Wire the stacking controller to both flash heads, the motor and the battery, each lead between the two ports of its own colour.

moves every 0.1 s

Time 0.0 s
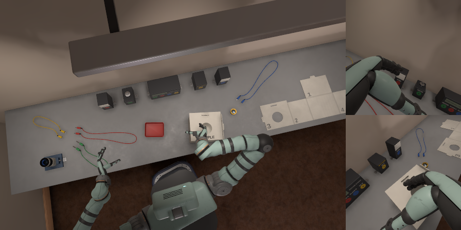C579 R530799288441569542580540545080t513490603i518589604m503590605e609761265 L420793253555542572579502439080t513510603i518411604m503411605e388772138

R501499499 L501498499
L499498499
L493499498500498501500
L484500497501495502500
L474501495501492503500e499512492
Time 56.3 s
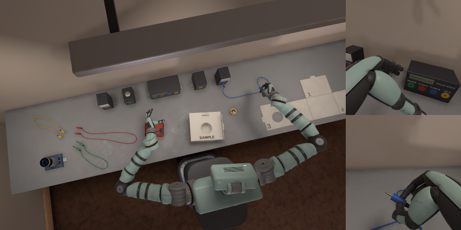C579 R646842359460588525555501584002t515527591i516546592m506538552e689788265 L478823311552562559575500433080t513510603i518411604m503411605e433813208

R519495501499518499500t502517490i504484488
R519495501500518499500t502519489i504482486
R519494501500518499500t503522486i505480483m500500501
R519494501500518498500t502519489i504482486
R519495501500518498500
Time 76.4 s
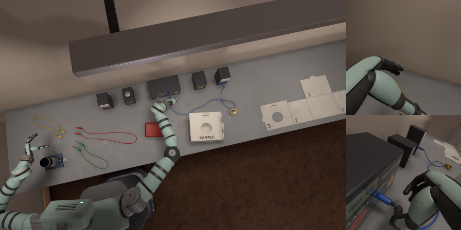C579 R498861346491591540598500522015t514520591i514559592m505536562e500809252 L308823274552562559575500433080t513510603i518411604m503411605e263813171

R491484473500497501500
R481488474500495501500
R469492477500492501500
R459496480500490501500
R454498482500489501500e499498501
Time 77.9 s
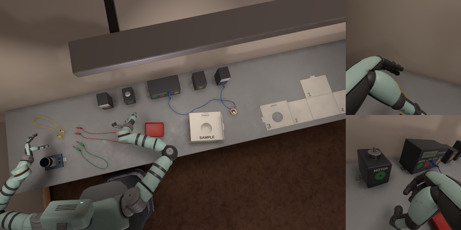C579 R428856314465588532570502572015t514520591i514559592m505536562e497812254 L308823274552562559575500433080t513510603i518411604m503411605e263813172

R453499483500488501500
R453498483501489501500
R453498483501489502500
R454499483501489502500e473508511
R454499483501489501500e471505511
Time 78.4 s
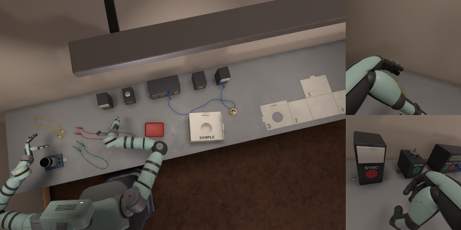C579 R401856304458587525553502585015t514520591i514559592m505536562e482818261 L308823274552562559575500433080t513510603i518411604m503411605e263813172

R453498483501488501500
R453498482501488502500
R454498483501489502500
R454498483501489502500
R454499483501488501500e466502505
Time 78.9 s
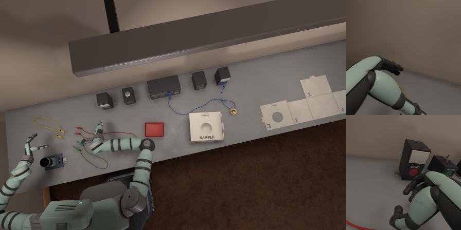C579 R377856296452586517535501594015t514520591i514559592m505536562e464823264 L308823274552562559575500433080t513510603i518411604m503411605e263813172

R454498483501488501500e465500504
R457498484501490502500e468501501
R462498485501491502500e471500500
R471498489500492501500
R480498492500494501500
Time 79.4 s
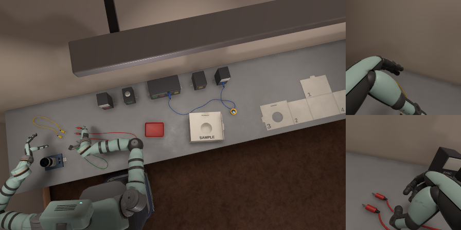C579 R352856287448585508515500599015t514520591i514559592m505536562e447822265 L307823274552562559575500433080t513510603i518411604m503411605e263813172

R490498495
R498498498
hold
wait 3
R502499500
R503499500
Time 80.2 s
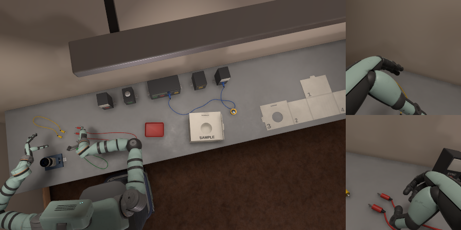C579 R351856287448585507514500599015t514520591i514559592m505536562e445823265 L307823274552562559575500433080t513510603i518411604m503411605e263813172

hold
hold
hold
R497503500
R493510502
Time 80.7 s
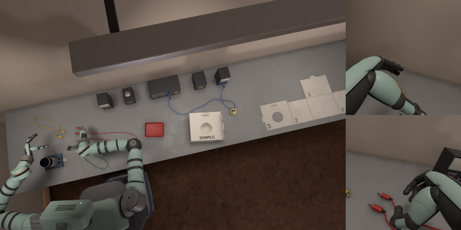C579 R350857287448585507514500599015t514520591i514559592m505536562e445823265 L308823274552562559575500433080t513510603i518411604m503411605e263813172

R489516503
R486521504
R485523503500499500500
R485522503e484505494
R488518503e486503495
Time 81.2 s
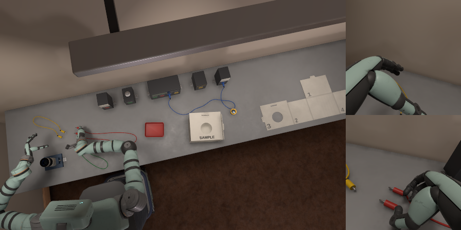C579 R341870290448585507513500599015t514520591i514559592m505536562e437827262 L307823274552562559575500433080t513510603i518411604m503411605e263813172

R493512502e490503496
R497506500
R500500499500500501500
hold
hold
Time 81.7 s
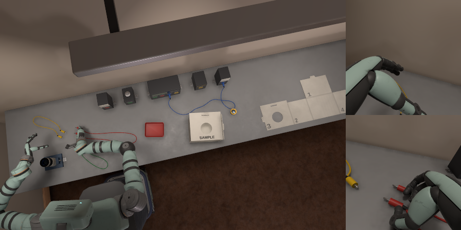C579 R340873290447585507513500599015t514520591i514559592m505536562e434828261 L308823274552562559575500433080t513510603i518411604m503411605e263813172

R500502500t500503500i500497500
R499506500501499500500t501505500i501495500
R499508499i501495500
R500507499i501495500
R501503500i500495500
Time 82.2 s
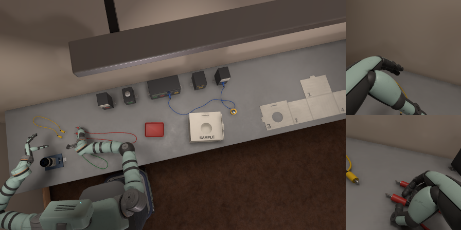C579 R339876290447585507512500599008t515524591i515554592m505536562e433830260 L307823274552562559575500433080t513510603i518411604m503411605e263813172

Rt500501500i500495500
Rt500502500i500495500
Rt500503500i501495500
Rt500503500i501495500
Rt500500499i500498499
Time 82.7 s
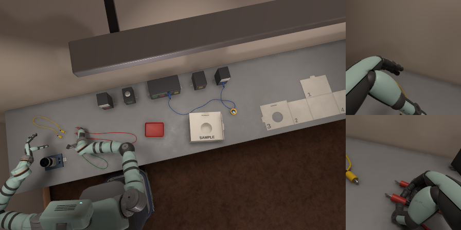C579 R339877290447585507512499599003t515526591i516548593m505536562e433830260 L307823274552562559575500433080t513510603i518411604m503411605e263813172

R501498499t501504497i501495496m500500499
R501493499t502514492i503487490m500500498
R501487499500501500500t503523486i505480484m500500497
R501481499500505500500t503525483i505478482
R502476499500508500500t504526482i506477481m500500497e493493502
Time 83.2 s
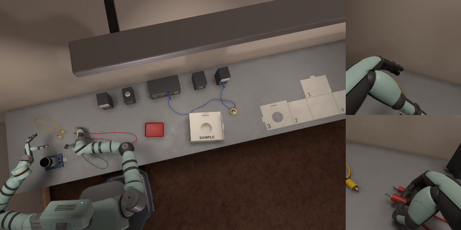C579 R339871290448585509517500598001t515528590i516547591m505536559e433829260 L308823274552562559575500433080t513510603i518411604m503411605e263813172

R505474499500511500500t504526481i506476479
R510474501500513500500t504525482i506477480m500500497e495504496
R519479503500514500500e501516491
R529486505500513500500t504526480i506476478m500500497e508525488
R538492508500511499500e515532485
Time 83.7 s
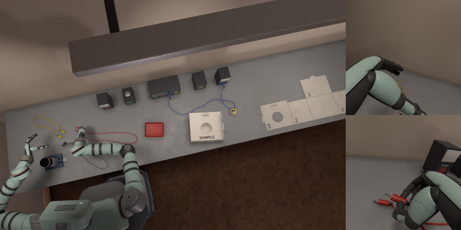C579 R347860292451585520538500592001t515528590i515547592m505537556e434834257 L307823274553562559575500433080t513510603i518411604m503411605e263813172

R545496511499511499500m500500498e519535481
R548498512499510499500e519533479
R548498512500510499500e521525482
R548498512500510499500m500501499e519521483
R549498512500510499500
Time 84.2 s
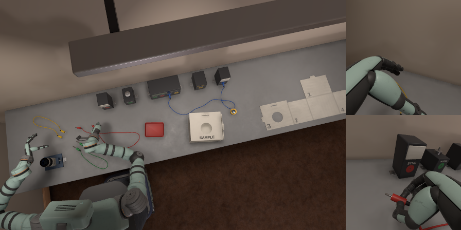C579 R375859300457586528556502583001t515529590i515547592m505537553e445850247 L307823274553562559575500433080t513510603i518411604m503411605e263813172

R549498511500510499500
R548498511500510499500e523507494
R548498512500510499500e524504496
R548497512499510499500e523502496
R548497511499510499500e522501496
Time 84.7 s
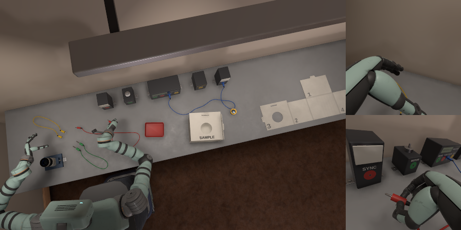C579 R402858307464587534571502571001t515529590i515547592m505538553e458854243 L308823274553562559575500433080t513510603i518411604m503411605e263813172

R548498511500510499500e523501496
R548498512500509499500e522500496
R548497512499510499500e521498497
R547497511499510499500e521496498
R547497511499510499500e521495498
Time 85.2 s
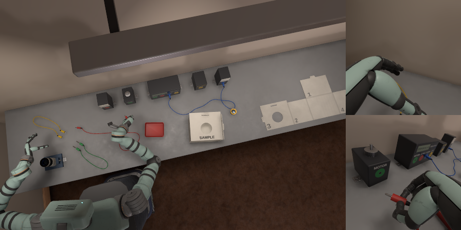C579 R429858314472588539583502556001t515529591i515547592m505538553e471854241 L308823274553562559575500433080t513510603i518411604m503411605e263813172

R548497512499510499500e521494498
R548497512500509499500e521493498
R547497511500509499500e520492498
R547497511499510499500e519491499
R547497511499510499500e518489500
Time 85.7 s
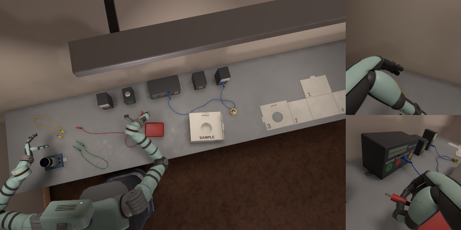C579 R453857320479589541591502542001t515529591i515547592m505538553e483850239 L308823274552562559575500433080t513510603i518411604m503411605e263813172

R547497511500510499500e517489500
R547497512500510499500e516488501
R546497511499509499500e515488502
R543497510499509499500e513488502
R539497509500508499500
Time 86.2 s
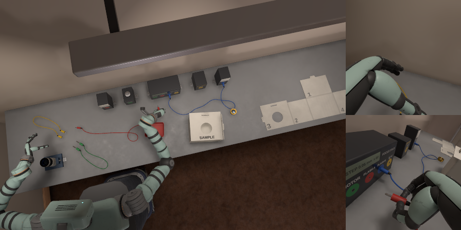C579 R481856328489590543597501523001t515529591i515547592m505538553e492843239 L308823274552562559575500433080t513510603i518411604m503411605e263813172

R531496507500506499500
R522497505500505499500
R511498502
hold
hold
hold
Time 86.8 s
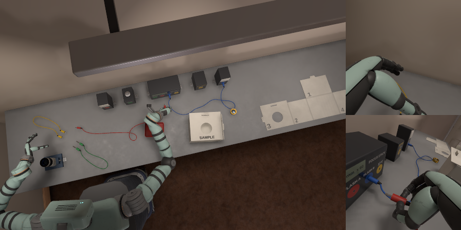C579 R489856330492590543598500518001t515529591i515547592m505538553e494841240 L308823274552562559575500433080t513510603i518411604m503411605e263813172

hold
hold
R499499499
hold
R499498499
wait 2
